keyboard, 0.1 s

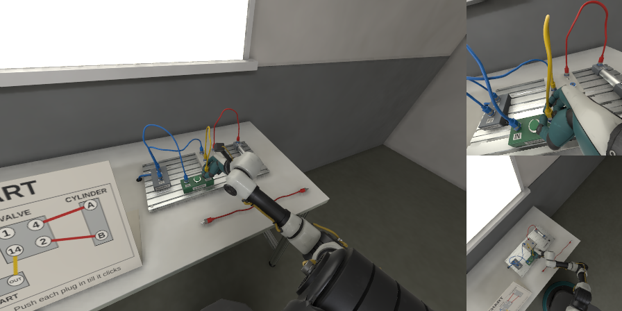R -84 503 476, -72 69 -8, -4 8 100, 0, tips 19 37 106, 19 57 106, 6 45 64, -10 42 58, -22 41 52. Base. Head -41 36. Camera 565, 5 65 76, 100 -7 0

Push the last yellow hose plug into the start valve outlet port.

> f2
